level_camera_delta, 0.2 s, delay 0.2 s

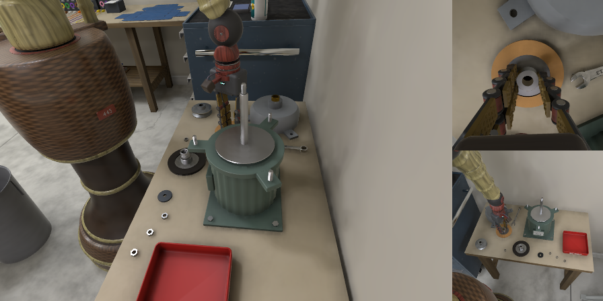R -11 438 617, 0 100 0, 80 0 -60, 29. Camera 1191, -4 66 75, 100 6 0

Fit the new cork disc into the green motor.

R504429470500500500494
